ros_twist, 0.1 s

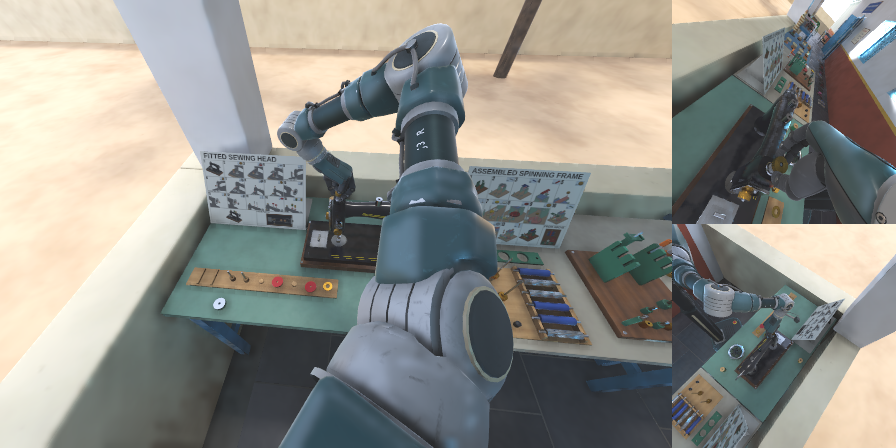R 382 -523 304, -1 1 -100, -91 -40 0, 18, tips 16 30 124, 23 64 125, 5 62 126, -11 43 56, -22 42 51. Base. Head -57 50. Camera 96 -70 796, 35 -53 -77, -84 -55 0

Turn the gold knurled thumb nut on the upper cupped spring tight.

twist: {linear: {x: -0.005, y: -0.005, z: 0.004}, angular: {x: -0.06, y: -0.04, z: 1.18}}
gripper: {position: 0.019}
thumb: {thumb_x: 0.002, thumb_y: -0.012, thumb_z: 0.001}
index: {index_x: -0.001, index_y: 0.014, index_z: 0.011}
middle: {middle_x: 0.000, middle_y: 0.000, middle_z: 0.000}
ring: {ring_x: 0.000, ring_y: 0.000, ring_z: 0.000}
little: {little_x: 0.000, little_y: 0.000, little_z: 0.000}
cmd_vel: {linear: {x: 0.000, y: 0.000}, angular: {z: 0.00}}
head: {pan: 0.00, tilt: 0.00}
